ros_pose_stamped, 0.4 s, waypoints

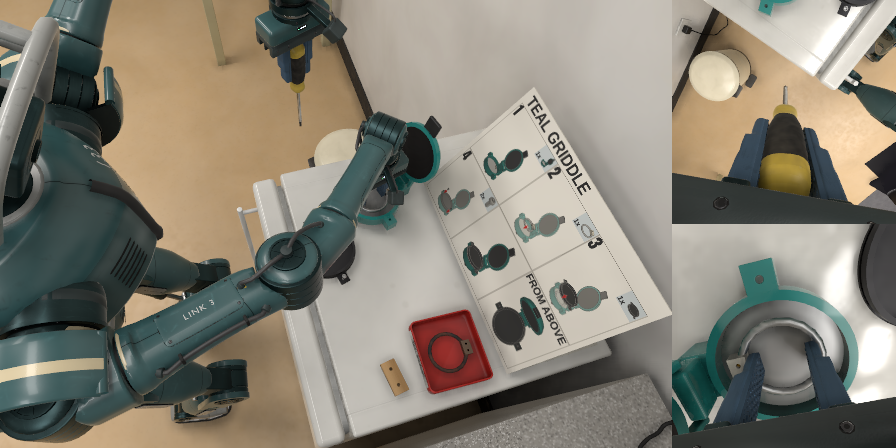R 546 90 888, 0 0 -100, -95 -30 0, 38. L 425 243 1112, 0 -1 -100, -91 -40 0, 29. Base. Camera 328 -354 1743, 14 41 -90, 97 -23 4
right_pose: {position: {x: 0.5458, y: 0.0895, z: 0.8879}, orientation: {x: -0.807, y: 0.590, z: 0.000, w: 0.000}}
right_gripper: {position: 0.0378}
left_pose: {position: {x: 0.4247, y: 0.2428, z: 1.1123}, orientation: {x: 0.838, y: -0.546, z: 0.003, w: 0.004}}
left_gripper: {position: 0.0288}
base: {forward: 0.0000, left: 0.0000, turn_left: 0.000}

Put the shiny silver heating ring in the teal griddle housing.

right_pose: {position: {x: 0.5376, y: 0.0881, z: 0.8849}, orientation: {x: -0.806, y: 0.592, z: 0.001, w: -0.004}}
right_gripper: {position: 0.0457}
left_pose: {position: {x: 0.4247, y: 0.2426, z: 1.1126}, orientation: {x: 0.838, y: -0.546, z: 0.003, w: 0.004}}
left_gripper: {position: 0.0004}
base: {forward: -0.0001, left: -0.0002, turn_left: 0.000}
